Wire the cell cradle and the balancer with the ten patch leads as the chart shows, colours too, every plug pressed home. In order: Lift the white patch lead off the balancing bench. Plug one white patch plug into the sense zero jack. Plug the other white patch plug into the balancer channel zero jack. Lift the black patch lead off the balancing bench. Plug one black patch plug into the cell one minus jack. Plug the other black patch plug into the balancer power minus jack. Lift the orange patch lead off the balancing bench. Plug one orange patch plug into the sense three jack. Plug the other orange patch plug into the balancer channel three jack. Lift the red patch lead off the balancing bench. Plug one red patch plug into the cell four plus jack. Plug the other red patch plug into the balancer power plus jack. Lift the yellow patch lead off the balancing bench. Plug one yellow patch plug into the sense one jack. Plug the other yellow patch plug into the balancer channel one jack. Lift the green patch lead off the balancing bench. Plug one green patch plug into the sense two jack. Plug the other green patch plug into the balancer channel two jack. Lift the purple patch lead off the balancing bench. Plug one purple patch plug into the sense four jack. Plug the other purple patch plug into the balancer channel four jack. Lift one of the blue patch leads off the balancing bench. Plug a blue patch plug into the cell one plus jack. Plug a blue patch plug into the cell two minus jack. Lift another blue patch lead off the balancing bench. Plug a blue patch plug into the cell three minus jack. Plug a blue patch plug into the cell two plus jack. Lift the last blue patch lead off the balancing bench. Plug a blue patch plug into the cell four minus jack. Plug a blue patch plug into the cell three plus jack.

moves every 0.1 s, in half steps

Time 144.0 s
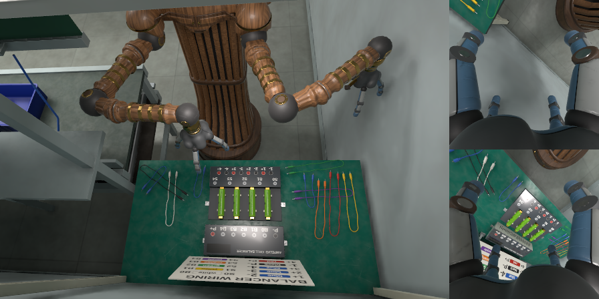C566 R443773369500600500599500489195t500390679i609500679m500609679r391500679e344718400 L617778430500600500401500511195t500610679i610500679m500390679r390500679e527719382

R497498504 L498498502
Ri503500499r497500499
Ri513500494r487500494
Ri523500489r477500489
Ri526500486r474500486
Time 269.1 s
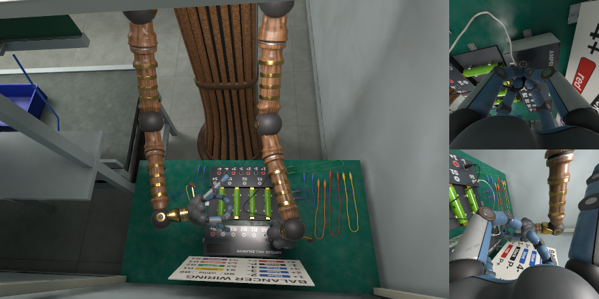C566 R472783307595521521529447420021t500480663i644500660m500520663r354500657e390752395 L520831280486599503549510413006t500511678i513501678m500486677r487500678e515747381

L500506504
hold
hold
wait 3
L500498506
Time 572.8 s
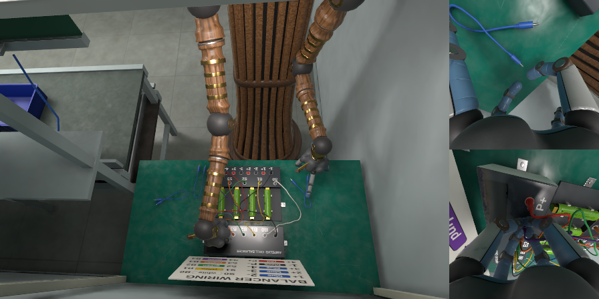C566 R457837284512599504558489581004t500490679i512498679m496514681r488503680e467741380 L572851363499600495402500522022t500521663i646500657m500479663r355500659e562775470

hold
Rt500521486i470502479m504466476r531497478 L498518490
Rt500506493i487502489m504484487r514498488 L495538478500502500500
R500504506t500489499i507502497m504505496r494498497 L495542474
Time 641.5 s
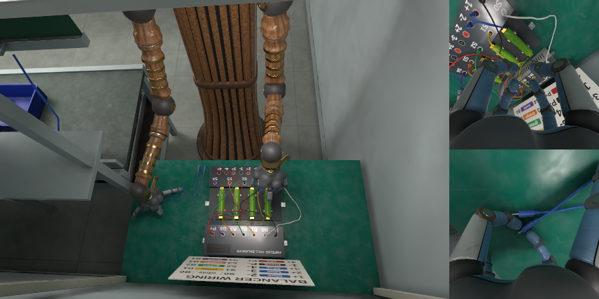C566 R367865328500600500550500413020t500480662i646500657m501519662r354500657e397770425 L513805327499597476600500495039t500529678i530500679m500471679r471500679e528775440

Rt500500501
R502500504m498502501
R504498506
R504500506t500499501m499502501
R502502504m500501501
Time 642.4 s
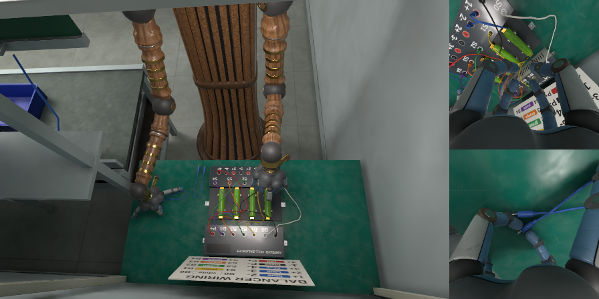C566 R367865328500600500550500413016t500483663i646500657m499518663r354500657e397770426 L513805327499597476600500495039t500529678i530500679m500471679r471500679e528775440

R502504504t500505500m501495500
Rt500505500m501495500
Rt500505500m501495500
Rt500501499m501497498r500500501
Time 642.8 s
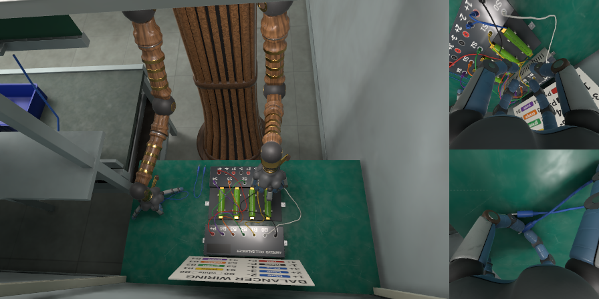C566 R367865328500600500550500413008t500488663i646500657m499515663r354500657e397770426 L513805327499597476600500495039t500529678i530500679m500471679r471500679e528775440

R500504504t500505495i495500505m501490492r503500503
Rt500510491i493500506m501484486r507500506
Rt500511491i492500506m500482486r507500506
Ri492500506r508500506
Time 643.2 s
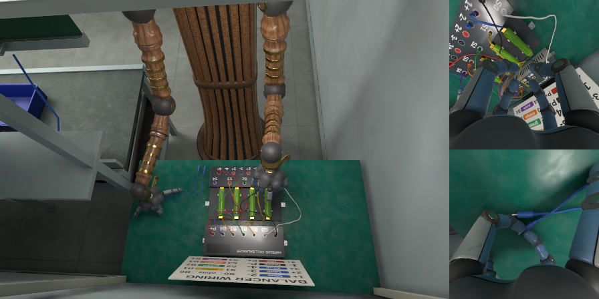C566 R367865329500600500550500413005t500488661i640500662m500513661r359500661e397770426 L513805327499597476600500495039t500529678i530500679m500471679r471500679e528776440

R500494502i492500506r508500506
R500486502i492500506
R502484502i492500506r508500506
R502482502t500511492i492500505r508500505
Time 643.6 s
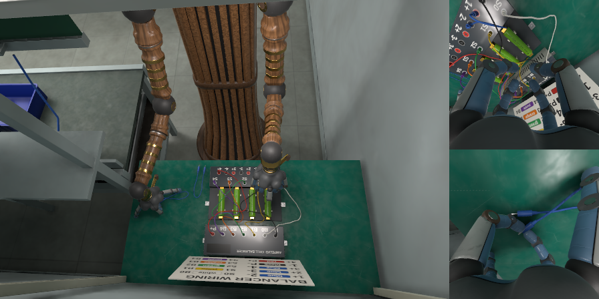C566 R368863329500600500550500413005t500488661i632500669m500513661r367500668e397770426 L513805327499597476600500495039t500529678i530500679m500471679r471500679e528776440

R500476502i492500505r508500505
R500472502i492500505r508500505
R500466502i492500504r508500505
R500464502r509500505
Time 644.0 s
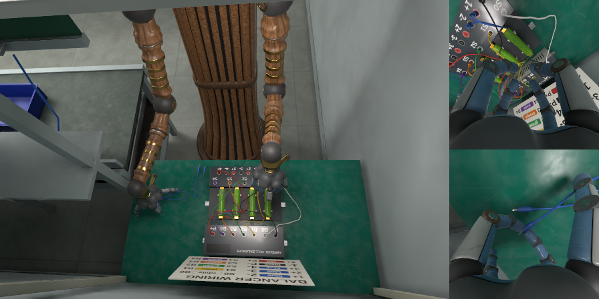C566 R367856329500600500550500413005t500489661i622500675m500513661r377500674e397771428 L513805327499597476600500495039t500529678i530500679m500471679r471500679e528776440

R500476502
R500492502i496500502
hold
hold
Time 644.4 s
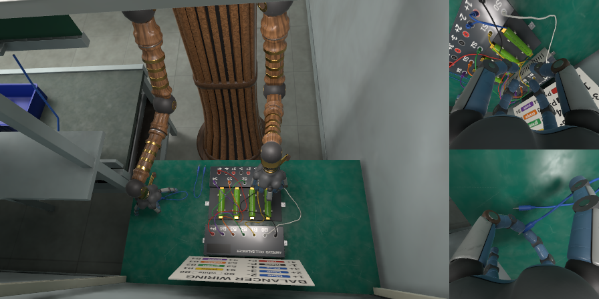C566 R367854329500600500550500413005t500489661i617500677m500513661r382500676e397771428 L513805327499597476600500495039t500529678i530500679m500471679r471500679e528776440

R500498502
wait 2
L500498502
hold
L500498500
L500496500
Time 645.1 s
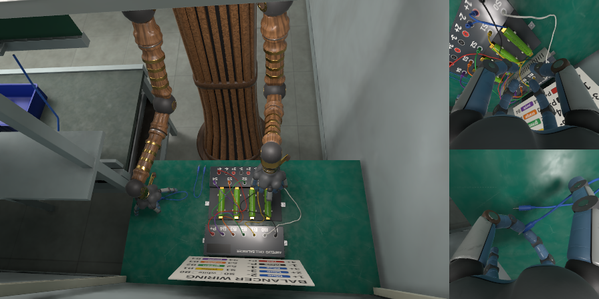C566 R367854329500600500550500413005t500489661i617500677m500513661r382500676e397771428 L513804326499597476600500495039t500529678i530500679m500471679r471500679e528775440

Le494500494
L500496500
hold
L502498500498500500500e492500496
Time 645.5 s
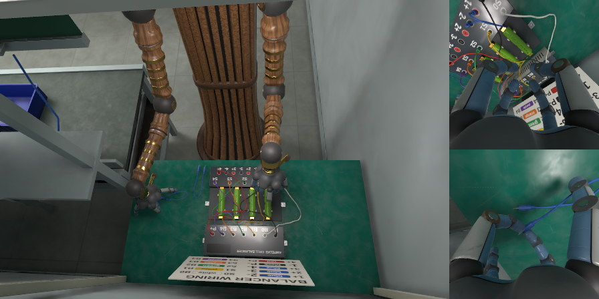C566 R367854329500600500550500413005t500489661i617500677m500513661r382500676e397771428 L513804326499597476600500495039t500529678i530500679m500471679r471500679e527775439

L500498502e488500499
Le492500496
hold
hold
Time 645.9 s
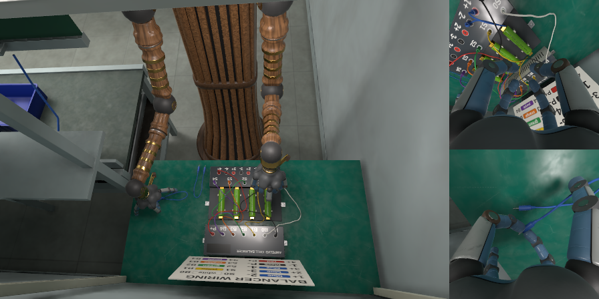C566 R367854329500600500550500413005t500489661i617500677m500513661r382500676e397771428 L513804326498597475600500495039t500529678i530500679m500471679r471500679e525776440

Le492498494
hold
L498500504
L502500504
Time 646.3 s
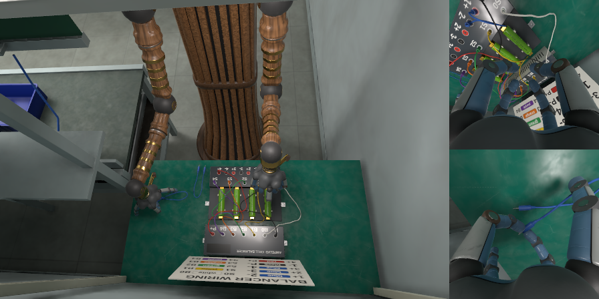C566 R367854329500600500550500413005t500489661i617500677m500513661r382500676e397771428 L513804326498597475600500495039t500529678i530500679m500471679r471500679e524776440

L502500504e492500496
L502502504e490500496
L500502504502500500500e492498496
L502500504
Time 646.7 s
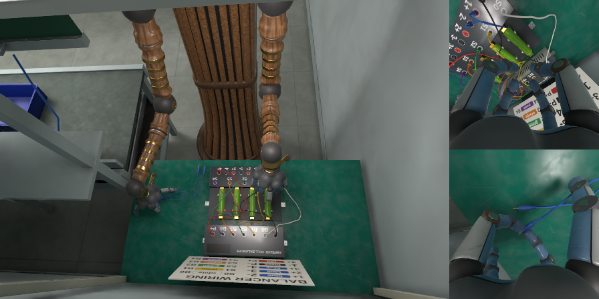C566 R367854329500600500550500413005t500489661i617500677m500513661r382500676e397771428 L513804326498597476600500495039t500529678i530500679m500471679r471500679e522776440

L500500504
hold
hold
hold
R508482500492500496500
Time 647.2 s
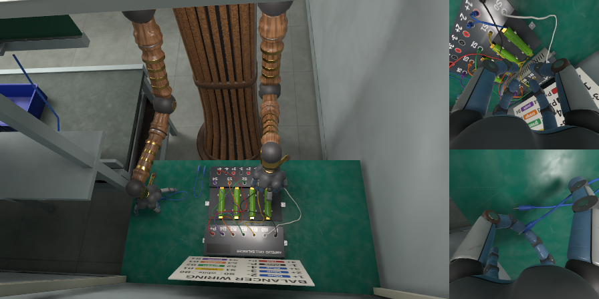C566 R367854329500600500550500413005t500489661i617500677m500513661r382500676e397771428 L513805327498597476600500495039t500529678i530500679m500471679r471500679e522776440

R516466495486500491500 L498498504t500503500i503500500m500497500r497500500
R526456493477502485500 L488498509500506504500t500509500i509500500m500491500r491500500
R534452490473502481500 L475500511498514510500t500510501i510500500m500490500r490500500
R537454488469500479500 L463504514499520514500
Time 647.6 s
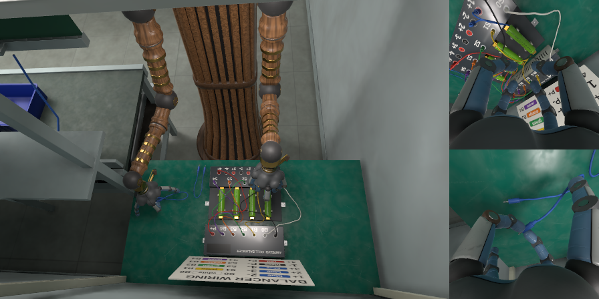C566 R373845326510598484548482414005t500489661i616500677m500513661r382500677e398773437 L510805328494597476599504490054t500537679i536500679m500464679r464500679e522776441

R541458484469500479500 L453504516499526518500t500503500
R543460484469502479500 L447504517499528520500
R543462484469502477500 L445504517499530520500
R541462486467500478500 L443504517499530522500
